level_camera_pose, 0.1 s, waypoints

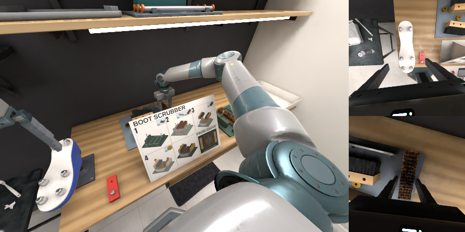R -63 558 639, 0 100 0, 84 0 55, 62. L -400 300 145, 0 100 0, 82 0 57, 128. Base. Camera 590, 0 69 72, 100 0 0
R484639410500600500584500555062 L400575286500600500582500557128 B500500500

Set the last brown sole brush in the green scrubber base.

R484639410500600500584500555022
